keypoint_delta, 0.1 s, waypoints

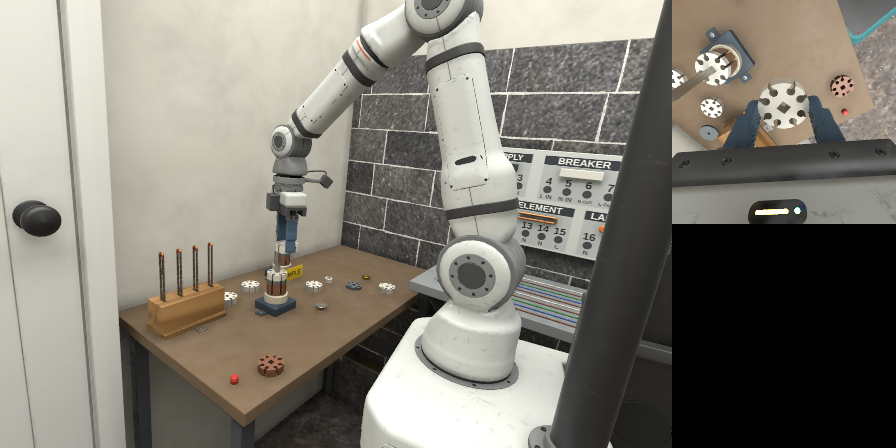R -94 233 773, 0 100 -1, 45 -1 -89, 51. Base. Camera 450, 2 23 97, 100 -9 0

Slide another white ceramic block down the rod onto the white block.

R480430570516500496484500504 B499500500
